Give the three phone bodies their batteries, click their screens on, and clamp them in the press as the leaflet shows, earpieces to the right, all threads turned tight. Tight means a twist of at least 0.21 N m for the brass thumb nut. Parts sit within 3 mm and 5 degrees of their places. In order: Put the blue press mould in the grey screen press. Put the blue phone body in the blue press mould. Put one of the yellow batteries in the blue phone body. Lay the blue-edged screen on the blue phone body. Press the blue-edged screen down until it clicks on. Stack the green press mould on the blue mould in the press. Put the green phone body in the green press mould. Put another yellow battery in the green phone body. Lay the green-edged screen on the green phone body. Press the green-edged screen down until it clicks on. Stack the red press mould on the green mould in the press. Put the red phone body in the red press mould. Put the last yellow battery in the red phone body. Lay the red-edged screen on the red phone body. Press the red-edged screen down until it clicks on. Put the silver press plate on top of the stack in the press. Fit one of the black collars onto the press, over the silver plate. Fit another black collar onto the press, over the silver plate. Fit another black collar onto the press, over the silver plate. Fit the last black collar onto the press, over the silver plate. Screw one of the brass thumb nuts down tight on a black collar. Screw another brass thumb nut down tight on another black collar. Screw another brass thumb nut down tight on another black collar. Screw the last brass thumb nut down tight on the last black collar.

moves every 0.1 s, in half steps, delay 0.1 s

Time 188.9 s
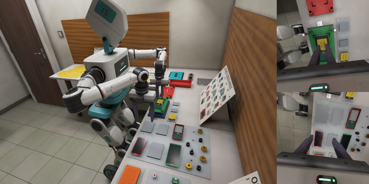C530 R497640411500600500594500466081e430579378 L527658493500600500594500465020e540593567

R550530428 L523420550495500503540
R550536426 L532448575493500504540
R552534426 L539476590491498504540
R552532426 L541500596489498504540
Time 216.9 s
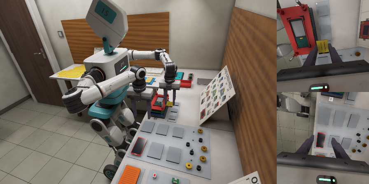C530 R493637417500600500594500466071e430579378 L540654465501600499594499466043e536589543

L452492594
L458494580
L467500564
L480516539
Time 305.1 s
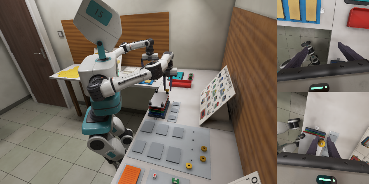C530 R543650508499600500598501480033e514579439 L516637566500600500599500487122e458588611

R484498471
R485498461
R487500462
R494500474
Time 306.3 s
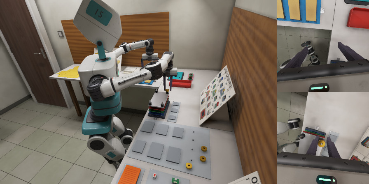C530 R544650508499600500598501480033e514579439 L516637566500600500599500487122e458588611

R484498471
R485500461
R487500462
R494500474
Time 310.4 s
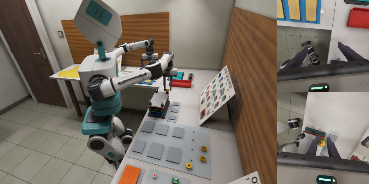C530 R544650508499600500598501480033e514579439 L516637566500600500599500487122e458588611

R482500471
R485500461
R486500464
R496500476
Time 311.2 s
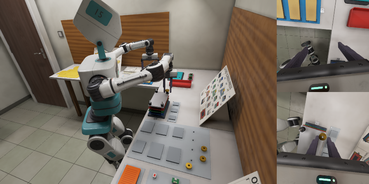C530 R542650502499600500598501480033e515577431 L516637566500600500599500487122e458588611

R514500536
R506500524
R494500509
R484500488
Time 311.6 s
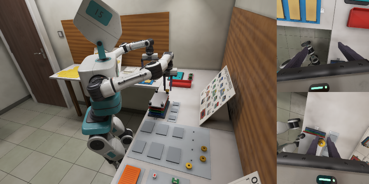C530 R544650508499600500598501480033e514579439 L516637566500600500599500487122e458588611

R484500471
R485500461
R484500463
R496500474
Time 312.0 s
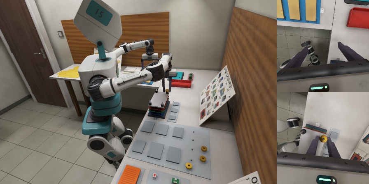C530 R541650502501600500598499480033e515577432 L516637566500600500599500487122e458588611

R505500489
R516500512
R518502529
R515500541
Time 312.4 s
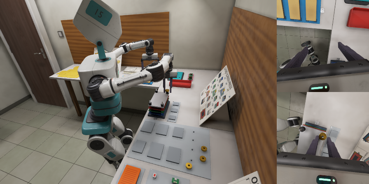C530 R542650501499600500598501480033e515578431 L516637565500600500599500487122e458588611

R515500541
R505500528
R495500511
R486500488
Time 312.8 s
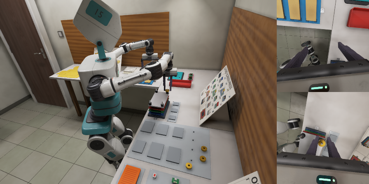C530 R543650508500600500598500480033e514579439 L516637566500600500599500487122e458588611

R484500471
R485500461
R485500459
R495500472
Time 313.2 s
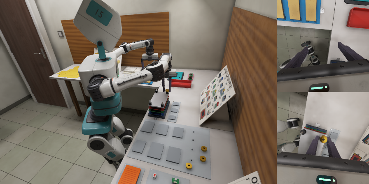C530 R542650503501600501598499480033e515578432 L516637566500600500599500487122e458588611

R505500489
R514500510
R514502526
R506500524
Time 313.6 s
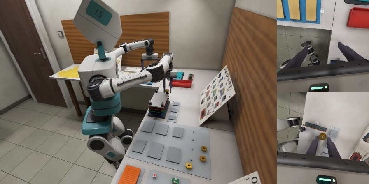C530 R542650500500600500598500480033e515578430 L516637566500600500599500487122e458588611

R499500512
hold
hold
hold
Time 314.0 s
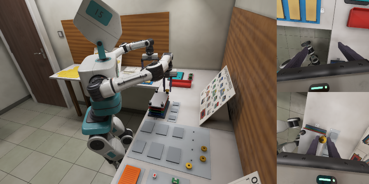C530 R542650504500600500598500480033e515578434 L516637566500600500599500487122e458588611

R500500500500500500481
hold
hold
hold
hold
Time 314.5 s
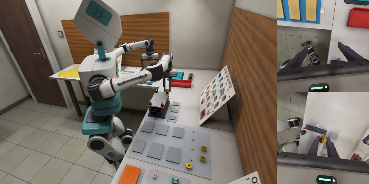C530 R542650504500600500598500480028e515578434 L516637566500600500599500487122e458588611

hold
R500500500500538500500
R500500500500574500500
R500500500500588500500
R500500500500590500500e497484503
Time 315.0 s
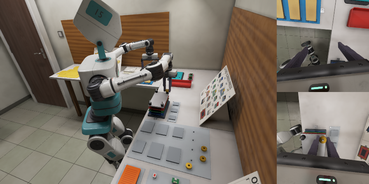C530 R542650504500600500586500448028e515578434 L516637566500600500599500487122e458588611

R500500500500590500500
R500500500498590500500
R502500500498590500500
R502500500500590498500
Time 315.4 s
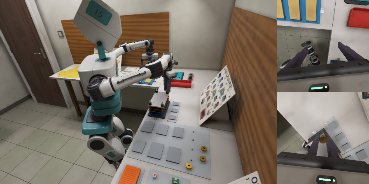C530 R542650504500600500535500406028e514575435 L516637566500600500599500487122e458588611

R500500500500588498500
R500500500500584500500
R500500500500554500500
R500500500500520500500
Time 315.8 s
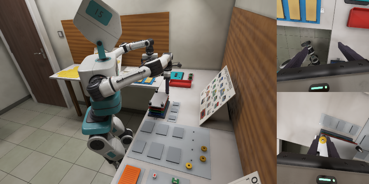C530 R542650504500600500476500403029e514573435 L516637566500600500599500487122e458588611

hold
hold
R500500500500538500500
R500500500500574500500
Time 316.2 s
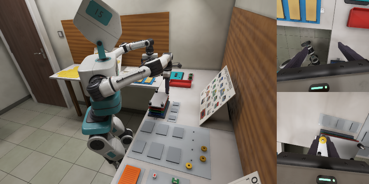C530 R542650504500600500469500405028e514573435 L516637566500600500599500487122e458588611

R500500500500586500500
R500500500500580500500
R500500500500554500500
R500500500500522500513
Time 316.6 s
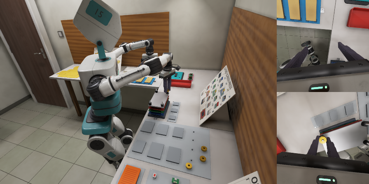C530 R542650504500600500422500438029e513571435 L516637566500600500599500487122e458588611

hold
hold
hold
hold
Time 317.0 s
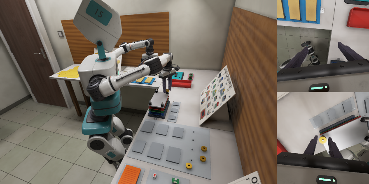C530 R542650504500600500419500441042e513571435 L516637566500600500599500487122e458588611

hold
R500494500
R500472500
R500452498500498500500
R500452484500494500500
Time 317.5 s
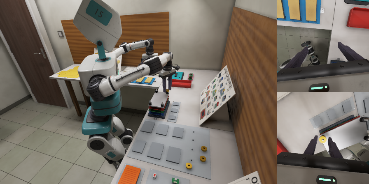C530 R542648504500600500419500442042e513570435 L516637566500600500599500487122e458588611

R500468465500488500500
R501492436500478500500
R503512412500470502500
R505522398500466502500
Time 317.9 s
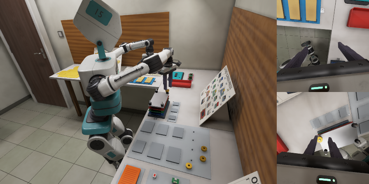C530 R542641499501600500423501436042e513566427 L516637566500600500599500487122e458588611

R504524394500462500500e495502402
R502524391498462500500
R502522391498462501500
R502524391500462502500
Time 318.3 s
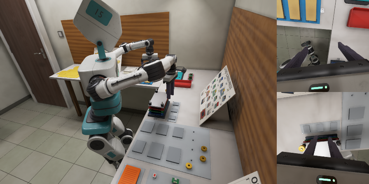C530 R543646473501600500446501416042e512566405 L516637566500600500599500487122e458588611

R502524391500462502500
R502524391498462500500
R502524391498462500500
R502524391498462501500
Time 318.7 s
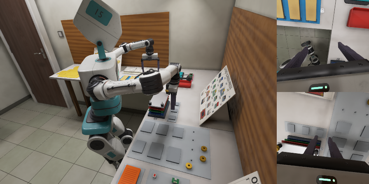C530 R544651449500600500472501404042e506571385 L516637566500600500599500487122e458588611

R504524392500462502500e457518432
R504524394500462500500
R504522392498464500500
R502524391498462500500
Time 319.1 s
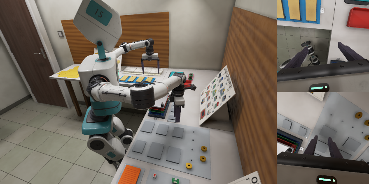C530 R545656426500600501501501400042e496576369 L516637566500600500599500487122e458588611

R502524391500462500500
R502524391500462502500
R504524392498462500500e459514467
R504524394498462500500
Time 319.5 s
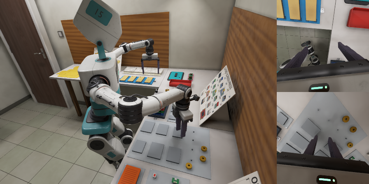C530 R545661402500600501529501404042e485581358 L516637566500600500599500487122e458588611

R504522394498462500500
R502522393500462500500
R503520398500464500500
R502518418498470500500
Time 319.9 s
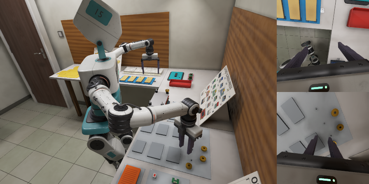C530 R546667378500600501555501416042e477585352 L516637566500600500599500487122e458588611

R502514441498478500500
R501506469
hold
hold
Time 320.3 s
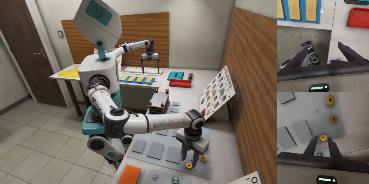C530 R546670365500600500568501426042e474587350 L516637566500600500599500487122e458588611

hold
R502502500500474500500
R502502499500448500500
R500504498500430500500
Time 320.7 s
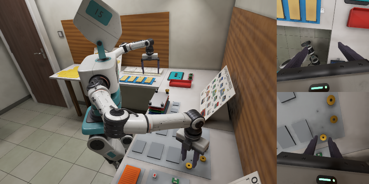C530 R546669365500600500569500428042e474587350 L516637566500600500599500487122e458588611

R500506498500422500500e501494502
R500512498500436500500
R500520498500458500500
R500532500500478500500
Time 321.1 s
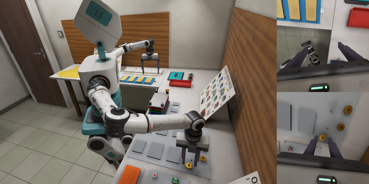C530 R546671364500600500597500476042e474587350 L516637566500600500599500487122e459588611

R500536500
R500524500
hold
hold
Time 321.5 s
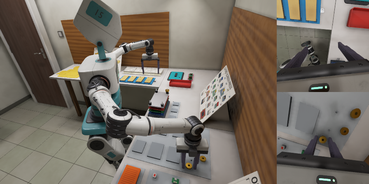C530 R546677364500600500599500486042e475588351 L516637566500600500599500487122e459588611

R500500500500500500500
R500500500500500500473
hold
hold
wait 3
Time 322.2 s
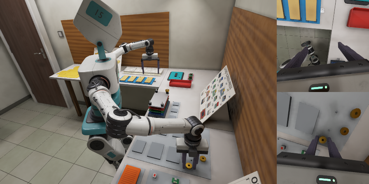C530 R546677364500600500599500486036e475588351 L516637566500600500599500487122e459588611

R500496500
R500476502500498500500
R498454510500492500500
R488450530500478500500
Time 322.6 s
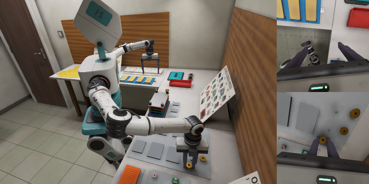C530 R546675365500600500599500487028e475588351 L516637566500600500599500487122e459588611

R479460552500460500500
R474468574500444502500
R468472587500434502500
R467474593500430500500
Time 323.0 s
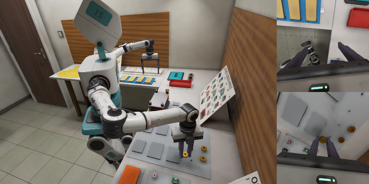C530 R542666375500600500599500515028e472586350 L516637566500600500599500487122e459588611

R465474592502430500500
R467474593501430502500e520482511
R467474593501430502500e529478517
R464474594501432502500e532478520
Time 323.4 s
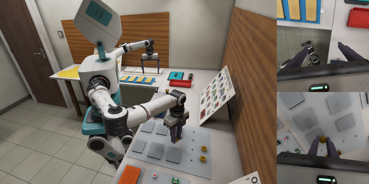C530 R535660395501600500578500563028e475584351 L516637566500600500599500487122e459588611

R464472594500432502500
R467472593500430500500
R467474593502430500500
R465474592501430502500
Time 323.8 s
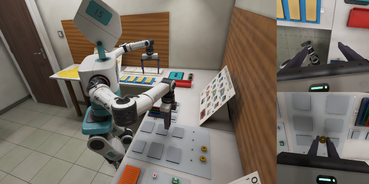C530 R527654416501600499535501594028e483579356 L516637566500600500599500487122e458588611

R465472592501430502500e548472547
R467472593502430500500e548468555
R467474593502432500500
R467474593502432500500
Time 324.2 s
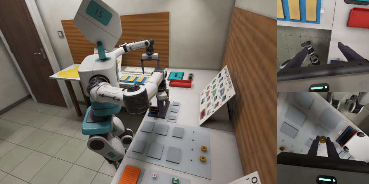C530 R520649436500600500482500598028e493573366 L516637566500600500599500487122e458588611

R466474595500430500500
R467472593500430500500
R468474589502432500500e536478579
R473480576502442500500
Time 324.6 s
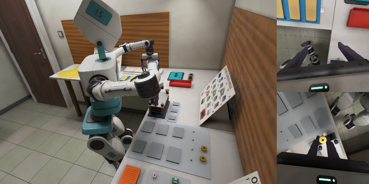C530 R512643456500600499435501576028e504569383 L516637566500600500599500487122e458588611

R477490560502456500500
R487512538502474500500
R494528517502488500500
R499522504500496500500
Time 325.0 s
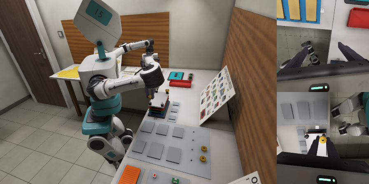C530 R508641470500600500413500549028e509567395 L516637566500600500599500487122e458588611

hold
R500500500500500500500
hold
hold
R500504500
